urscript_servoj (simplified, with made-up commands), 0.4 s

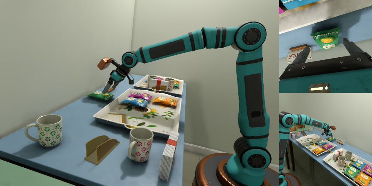R joints -2 13 99 -5 37 8, 883 11 68, 52 -3 -86, 6 100 0, 110. Camera 506 887 366, 21 -93 -31, -96 -25 11
servoj([-0.0267, 0.2282, 1.7311, -0.0788, 0.6373, 0.1375])
rq_move(0)

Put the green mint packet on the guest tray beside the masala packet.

servoj([-0.0267, 0.2315, 1.7351, -0.0874, 0.6168, 0.1423])
